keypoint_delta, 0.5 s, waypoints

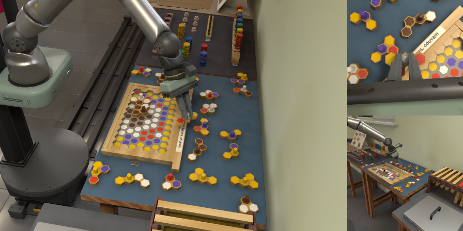R 86 702 800, 33 87 -38, -75 0 -66, 11. Base. Camera 779, 4 67 74, 100 -6 0

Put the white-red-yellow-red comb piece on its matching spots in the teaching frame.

R428507475468499472478499495 B500500500
